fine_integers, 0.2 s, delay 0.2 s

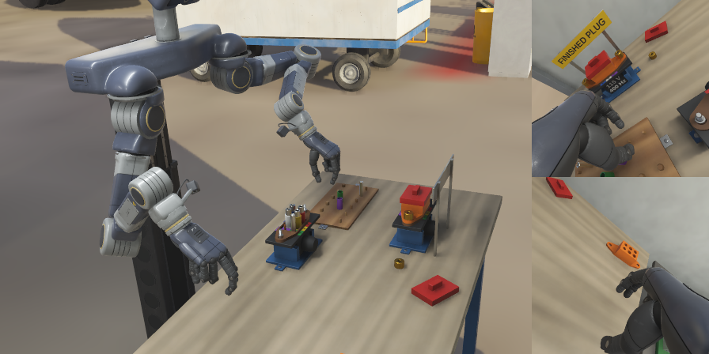R 383 -392 1007, 0 0 -100, 100 1 0, 69, tips 15 5 125, 24 88 126, 6 89 126, -10 40 66, -21 39 60. L 385 193 997, 1 0 -100, -100 -1 -1, 15, tips 15 -26 125, 15 -68 126, 6 -44 74, -10 -40 66, -21 -39 60. Base. Camera 992 -1175 1668, -47 79 -40, 87 48 -7
38253,-39201,100705,-22047,-22358,17,6868,1501,484,12454,2399,8841,12573,647,8861,12563,-1013,4023,6576,-2114,3891,5983,38549,19310,99664,-22286,22061,-59,1484,1532,-2583,12472,1496,-6781,12553,623,-4353,7377,-1009,-4044,6572,-2094,-3871,5966,0,0,0

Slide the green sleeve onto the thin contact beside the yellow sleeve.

38279,-39195,100675,-22051,-22363,39,6936,1489,469,12456,2396,8861,12572,644,8880,12565,-1021,4022,6585,-2155,3894,5998,37824,28654,97306,-22318,22029,-48,1493,1516,-2585,12467,1480,-6818,12542,612,-4368,7405,-1006,-4038,6522,-2058,-3877,5973,2,-3,1
